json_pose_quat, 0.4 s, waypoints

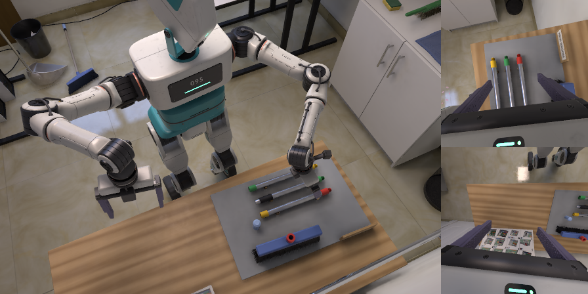R 455 -351 423, 7 -11 -99, 24 97 -9, 128. L 556 241 160, 5 34 -94, 99 -15 0, 128. Base. Camera 859 -273 1309, -45 22 -87, 48 87 -3
{"right": {"position": [0.455, -0.351, 0.423], "rotation": [0.039, 0.121, 0.990, -0.052], "gripper": 0.128}, "left": {"position": [0.556, 0.241, 0.160], "rotation": [0.112, -0.746, -0.643, -0.133], "gripper": 0.128}, "base": [0.000, 0.000, 0.000]}

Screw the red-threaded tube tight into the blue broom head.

{"right": {"position": [0.538, -0.300, 0.364], "rotation": [0.163, 0.325, 0.930, -0.056]}, "left": {"position": [0.556, 0.241, 0.159], "rotation": [0.111, -0.746, -0.643, -0.132]}}
